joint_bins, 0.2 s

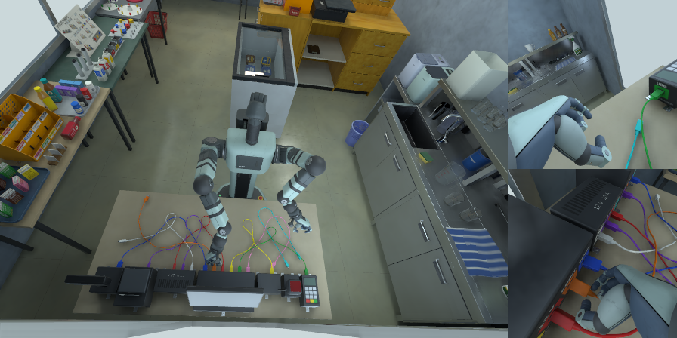R joints 111 3 34 74 46 -13 92, 626 -133 37, 45 42 -79, -8 -86 -50, 10, tips 15 23 90, 15 56 91, 5 37 62, -8 33 56. L joints 140 15 25 129 66 7 98, 457 314 133, 42 -1 -91, -1 -100 0, 21, tips 14 -16 90, 14 -63 91, 6 -36 62, -8 -34 56. Torso joints 689. Base. Camera 869 -81 1336, -55 9 -83, -2 99 12

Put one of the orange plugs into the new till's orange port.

135 130 131 137 131 128 130 31 128 129 128 128 128 128 128 128 128 128 128 128 127 127 130 127 123 138 117 45 128 127 128 128 130 128 128 128 128 128 128 128 128 128 128 128
